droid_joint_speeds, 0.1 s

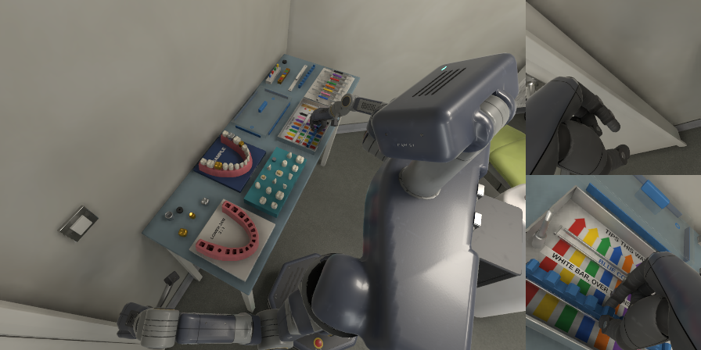R joints 107 66 -111 69 105 -34 -50, 342 -571 28, 0 1 -100, 100 -1 0, 0, tips 15 37 124, 16 57 125, 7 44 65, -10 41 58, -22 40 52. L joints 44 24 -13 101 15 -88 -12, 475 414 174, 0 0 -100, -97 -26 0, 8, tips 15 -31 124, 15 -63 125, 6 -44 75, -10 -40 66, -21 -39 60. Torso joints 710. Base. Camera 158 339 1025, 25 -48 -84, -89 -46 0

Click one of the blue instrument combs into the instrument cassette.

[-0.02, -0.02, 0.02, -0.04, 0.01, -0.01, -0.02, 0.99, 0.000, 0.000, 0.000, 0.000, 0.000, 0.000, 0.000, 0.000, 0.000, 0.000, 0.000, 0.000, 0.000, 0.000, 0.000, 0.00, 0.00, 0.00, -0.01, 0.00, 0.00, 0.00, 0.91, 0.000, 0.000, 0.000, 0.000, 0.000, 0.000, 0.000, 0.000, 0.000, 0.000, 0.000, 0.000, 0.000, 0.000, 0.000, 0.000, 0.000, 0.000, 0.00]
